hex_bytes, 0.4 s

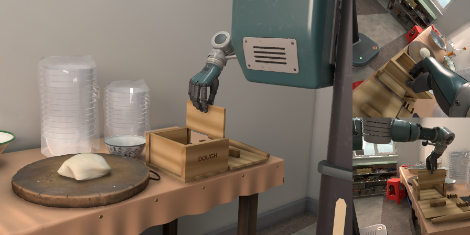R 101 254 1364, -1 100 0, -65 -1 -76, 4, tips 16 36 124, 21 57 125, 4 54 125, -12 51 122, -28 53 110. Base. Camera 446, 0 21 98, 100 -2 0

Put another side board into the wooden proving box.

807806855800800800FFF800800800800800800800800800800800800800800800800800800
